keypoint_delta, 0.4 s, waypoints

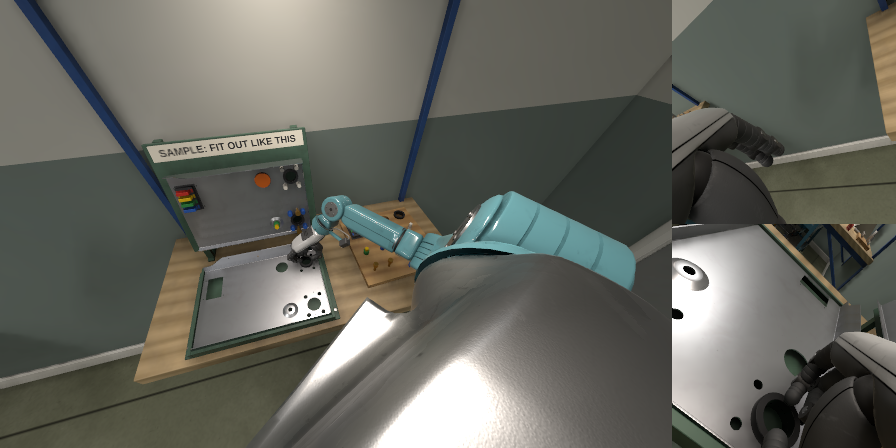R -94 605 419, 0 100 0, -98 0 -22, 14, tips 17 27 106, 17 67 107, 6 43 74. L -447 378 -98, 0 100 0, 76 0 -65, 96, tips 15 12 123, 21 -106 124, 4 -106 125. Base. Head -50 46. Camera 633, 0 72 69, 100 0 0

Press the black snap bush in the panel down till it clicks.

R502524498503500502495500500t500500500i499500500m500500500 B500500500
